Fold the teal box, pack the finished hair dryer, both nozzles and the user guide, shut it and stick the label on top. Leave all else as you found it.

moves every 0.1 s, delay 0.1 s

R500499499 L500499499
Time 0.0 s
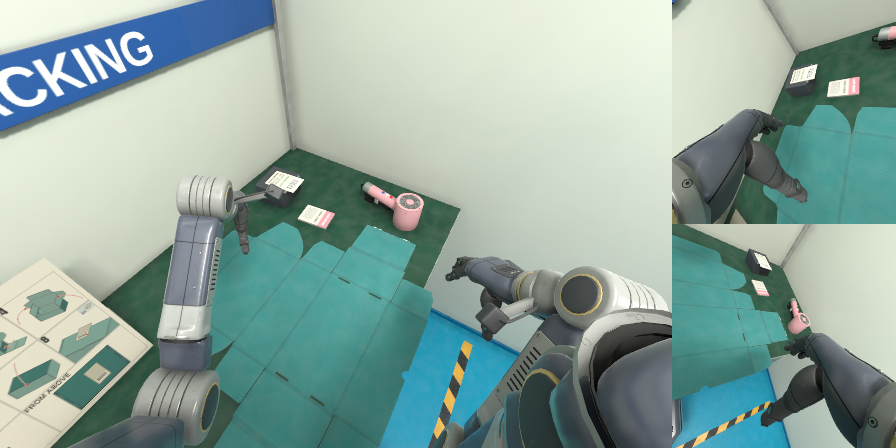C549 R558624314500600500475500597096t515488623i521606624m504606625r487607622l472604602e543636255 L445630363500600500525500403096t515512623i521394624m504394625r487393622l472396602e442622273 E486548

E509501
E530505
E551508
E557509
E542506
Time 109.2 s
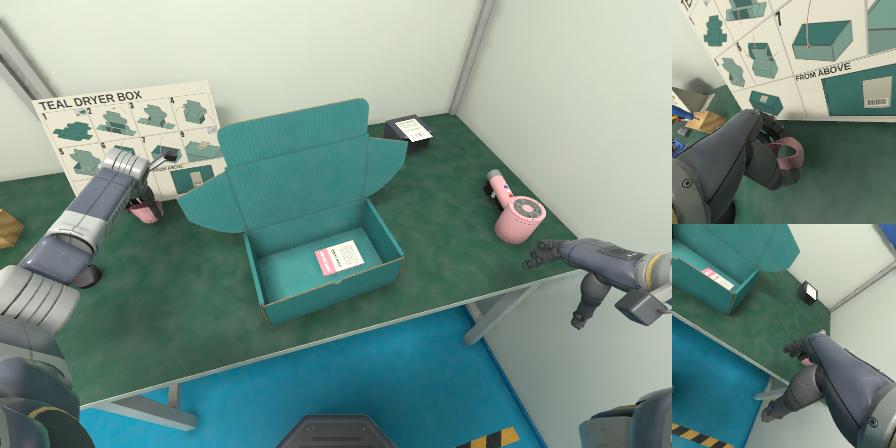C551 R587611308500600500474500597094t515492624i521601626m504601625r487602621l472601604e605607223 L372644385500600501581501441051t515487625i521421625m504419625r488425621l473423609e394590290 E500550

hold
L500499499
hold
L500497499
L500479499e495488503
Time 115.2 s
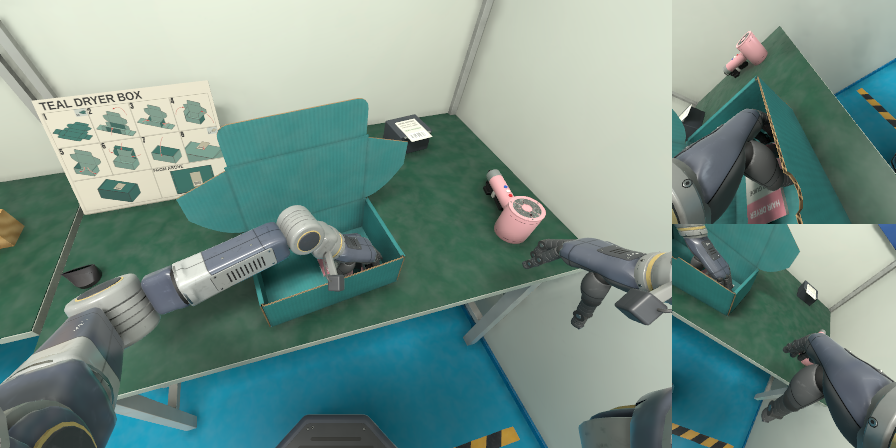C551 R587611308500600500474500597094t515492624i521601626m504601625r487602621l472601604e605607224 L510653338501600500407501464052t515487624i522422625m504419625r487424622l473423609e416606295 E500550

Lt500503500i500496500m500495500r500495500l500495500
Lt500507500i500492500m500493500r500490500l500491500
L500499499t500515500i500485500m500486500r500483500l500485497
Lt500518499i499484500m500483500r501483499l500483495
Lt500513499i499489500m500488500r501487499
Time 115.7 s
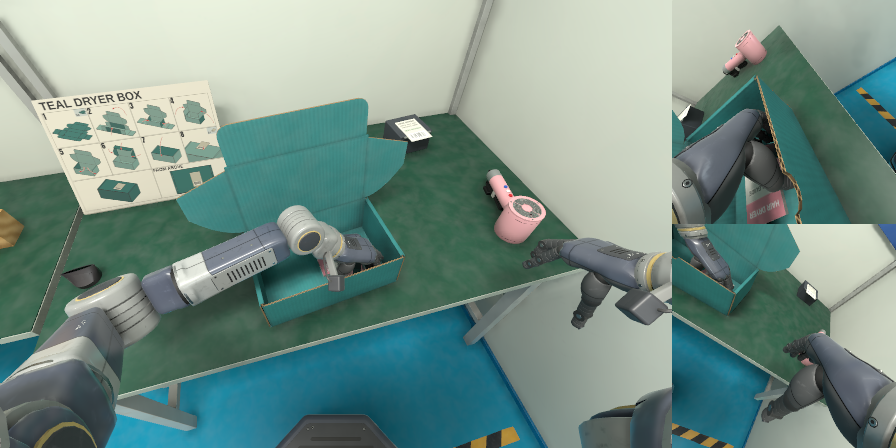C551 R587611308500600500474500597094t515492624i521601626m504601625r487602621l472601604e605607224 L510654338500600500407500464082t515501625i522406626m504404625r487406622l473406607e416606295 E500550

Li499494500m500495500r500492499l499493497
Lt500502500i500497500r500496500
hold
hold
L499499499
hold
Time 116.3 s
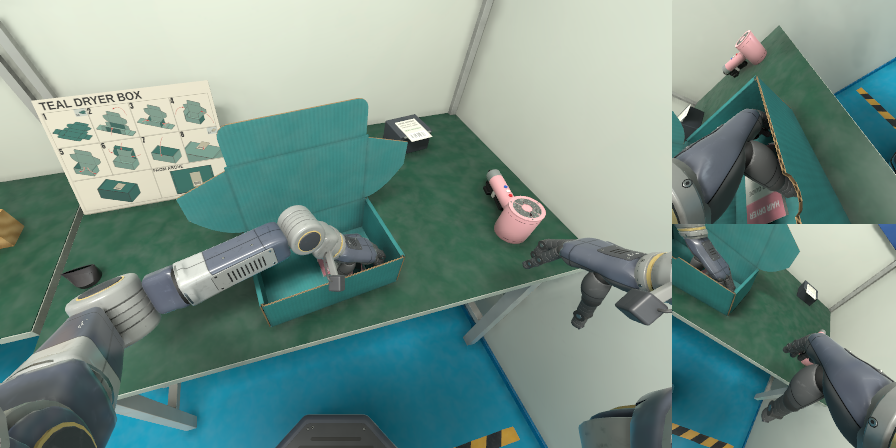C551 R587611308500600500474500597094t515492624i521601626m504601625r487602621l472601604e605607224 L510653338500600500407500464094t515508624i521399625m504399625r488398621l472400604e416606295 E500550

L499499499
L499493499
L499481499e497490507
L499468499e497484511
L499456500e498481514
L499448499e498478515
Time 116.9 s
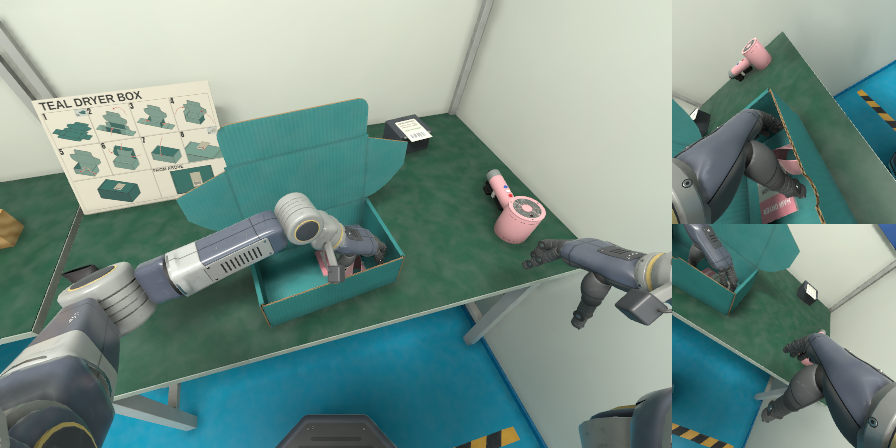C551 R587611308500600500474500597094t515492624i521601626m504601625r487602621l472601604e605607224 L510640338500600500407500463094t515508624i521399626m504399625r488398621l472400604e415600299 E500550

L498446498e499475515
L488455495500498500500e492480507
L469473490500495500500e476493490
L454488486500493500500e465504475
L448496484500492500500e463509466
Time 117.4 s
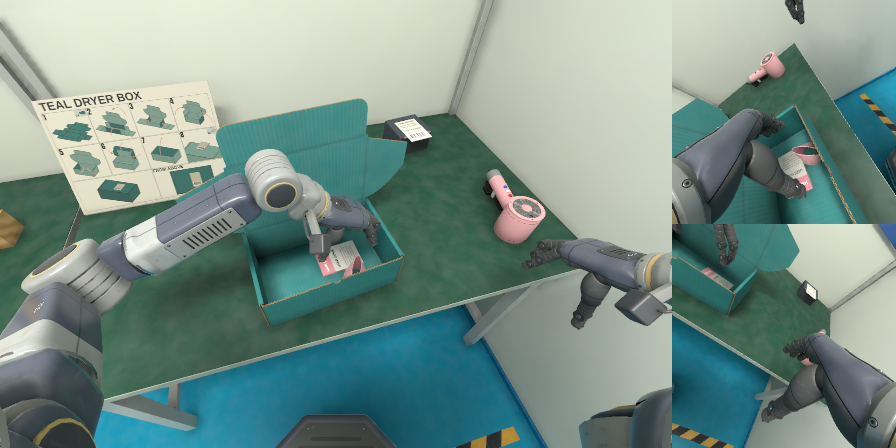C551 R587612308500600500474500597094t515492624i521601626m504601625r487602621l472601604e604607223 L495621334500600501410500456094t515508624i521399625m504399625r488398621l472399604e405594298 E500550

L448499484500492500500e464510461
L449500483499492500500e467509457
L449500483499492500500e470508454
L448500484500492500500e475506451
L448500484500492501500
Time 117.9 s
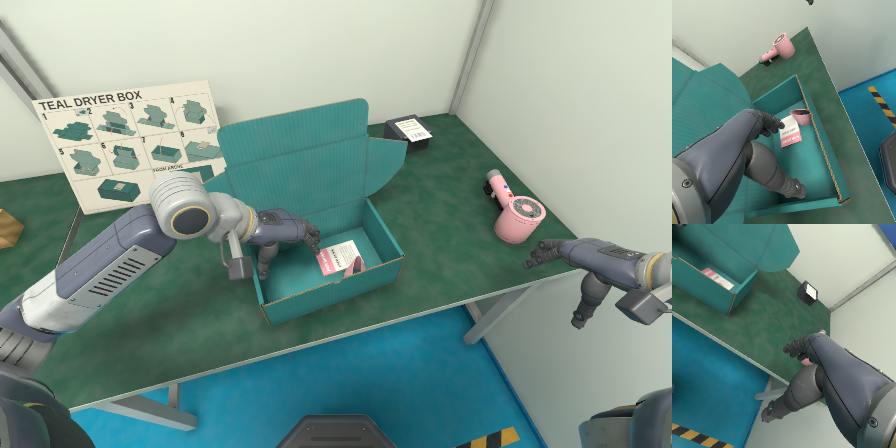C551 R587611308500600500474500597094t515492624i521601626m504601625r487602621l472601604e605607224 L467620325501600501418501442094t515508624i521399625m504399625r488398621l472399604e388599272 E500550

L448499483499492501500
L448499483499492500500
L449499484500492500500
L449500485500492501500e497500450
L448500487499492501500e499497455
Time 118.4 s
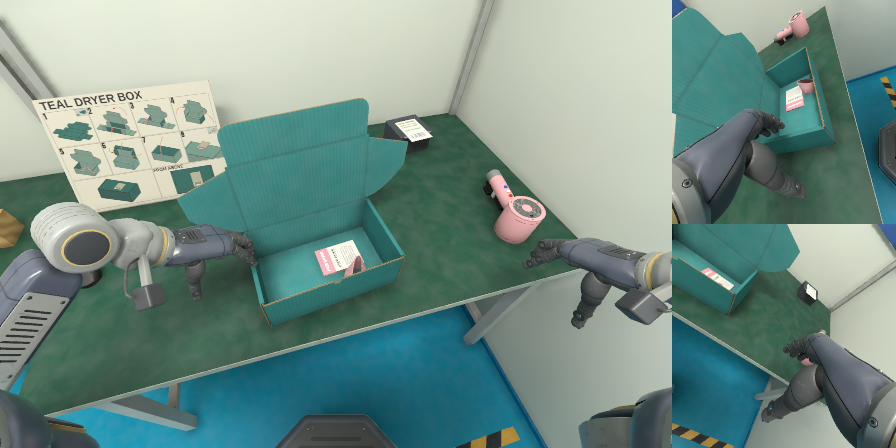C551 R587611308500600500474500597094t515492624i521601626m504601625r487602621l472601604e605607224 L439620317500600501428501430094t515508624i521399625m504399625r488398621l472399604e383601242 E500550

L447500491499492500500e502498462
L447500496500491500500e503498470
L447500500500490501500e502496480
L448501506500490501500e500495489
L449502511500491500500e497494498
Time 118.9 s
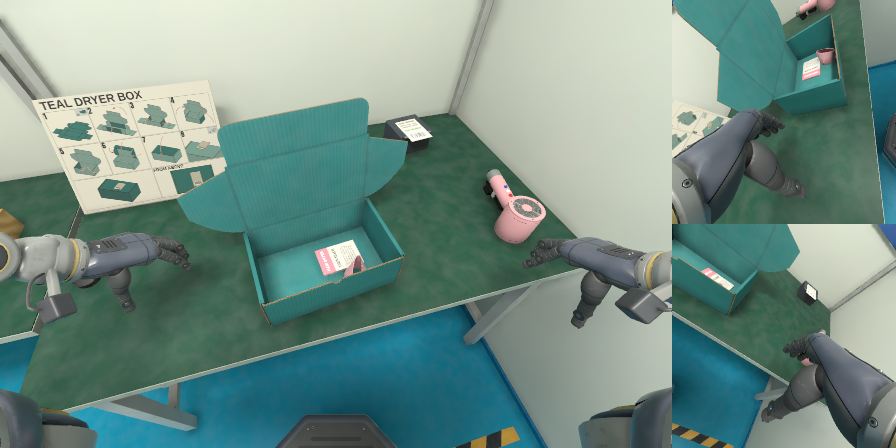C551 R587611308500600500474500597094t515492624i521601626m504601625r487602621l472601604e605607224 L412621317500600500440500420094t515508624i521399625m504399625r488398621l472399604e384600228 E500550

L449502516500490500500e494492504
L450502518500490500500
L450502518500490501500
L451502518500490501500
L451502518500490501500e492489515
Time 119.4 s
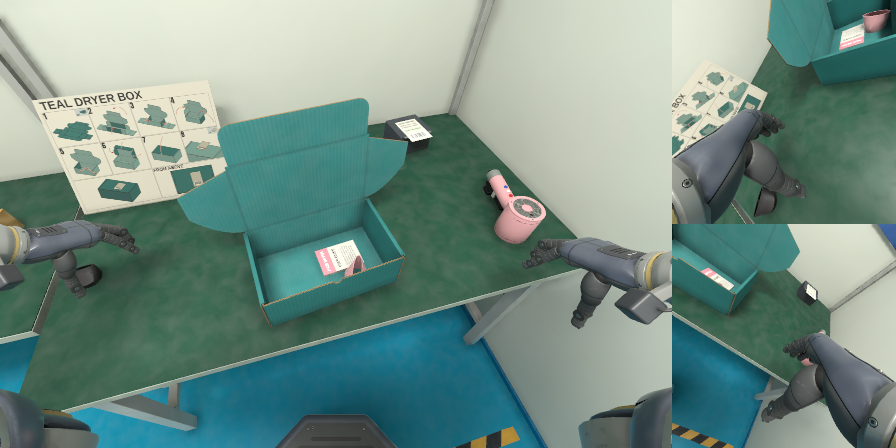C551 R587611308500600500474500597094t515492624i521601626m504601625r487602621l472601604e605607224 L384622326501600500456500410094t515508624i521399625m504399625r488398621l472399604e381596233 E500550

L451502518500491501500e491487516
L451502518501491501500e492488518
L452504518501490500500e494491520
L455509516500490500500e495492521
L464519513500493501500e499498518
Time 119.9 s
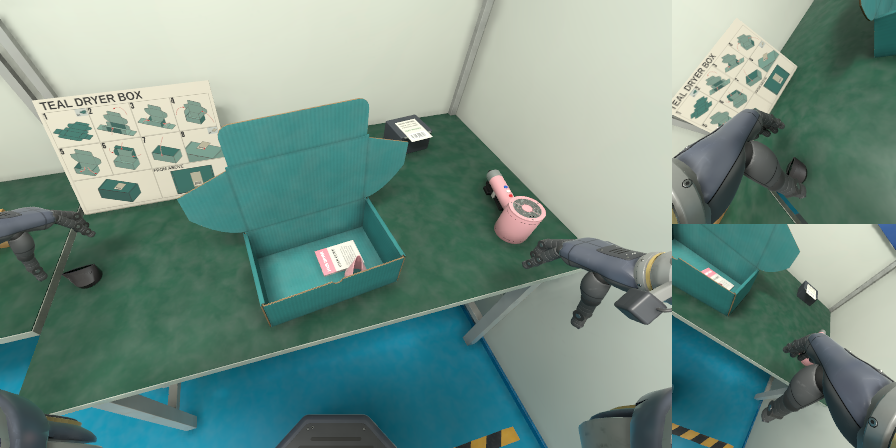C551 R587611308500600500474500597094t515492624i521601626m504601625r487602621l472601604e605607224 L355626337501600500475500403094t515508624i521399625m504399625r488398621l472399604e377590243 E500550

L480532507500496502500e504508510
L493533502e506512504
L499517500
L501503499501500500500
hold
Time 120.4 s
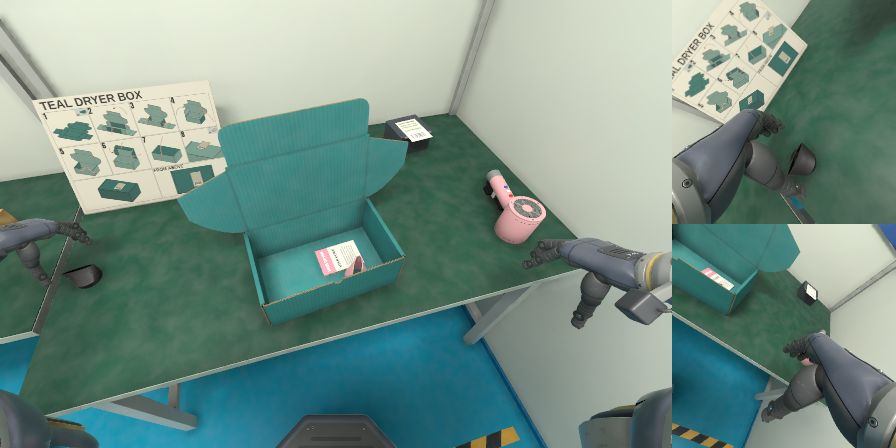C551 R587611308501600500474500597094t515492624i521601626m504601625r487602621l472601604e605607224 L352636339500600500477500403094t515508624i521399625m504399625r488398621l472399604e378593246 E500550

hold
hold
L500514499
L500529500
L500533500
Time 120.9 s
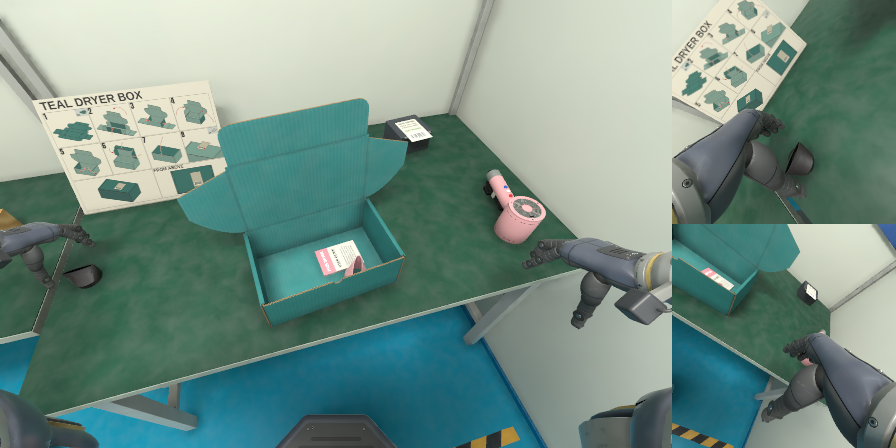C551 R587611308500600500474500597094t515492624i521601626m504601625r487602621l472601604e605607224 L352645339500600500477500403094t515508624i521399625m504399625r488398621l472399604e380596247 E500550

L500529500
L500523500
L500517499e502504502
L500509499
L500502499
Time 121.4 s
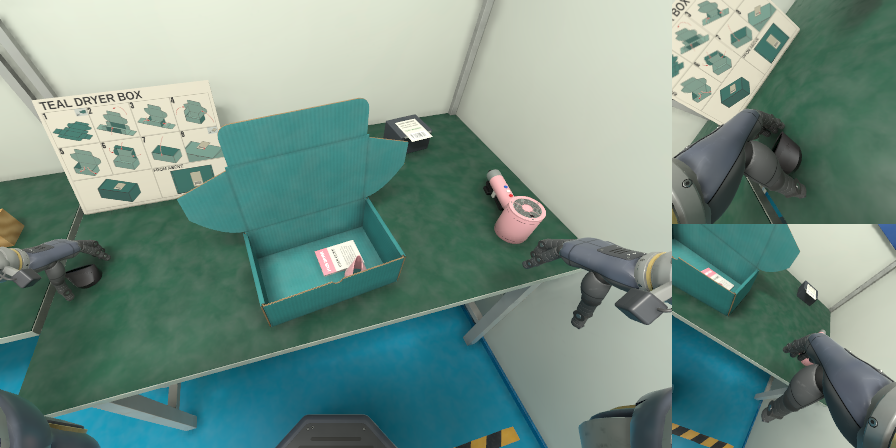C551 R587611308500600500474500597094t515492624i521601626m504601625r487602621l472601604e605607224 L351654339500600500477500403094t515508624i521399625m504399625r488398621l472399604e382600249 E500550

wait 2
Lt500493500i500505500m500505500r500505500l500504502
hold
Lt500494500m500505500r500505500l500504502
Lt500494500i500504500m500505500r500505500l500504502
Lt500494500i500504500m500505500r500505500l500504502
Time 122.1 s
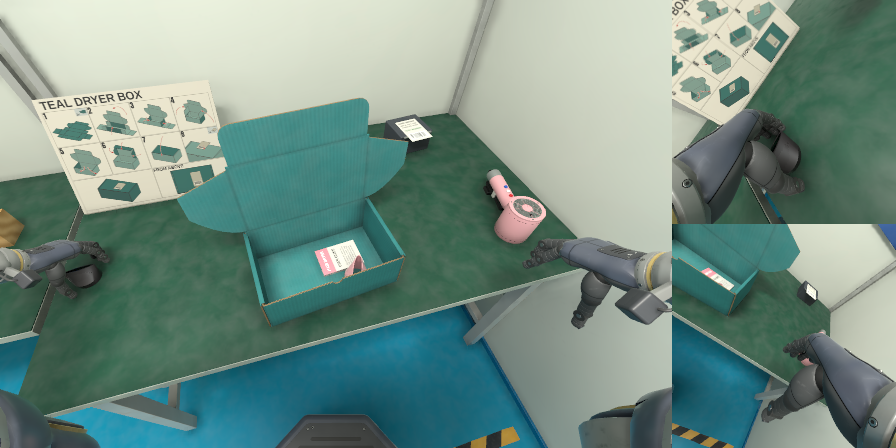C551 R587611308500600500474500597094t515492624i521601626m504601625r487602621l472601604e605607224 L351654339500600500477500403080t515500624i521405626m504405625r488404621l472404607e382600249 E500550

Lt500494500i500504500m500505500r500505500l500504502
Lt500494500i500504500m500505500r500505500l501504502
Lt500494500i500504500m500505500r500505500l501504501
Lt500495500i500504500m500505500r500505500l500505501
Lt500495500i500504500m500505500r500505500l500505500
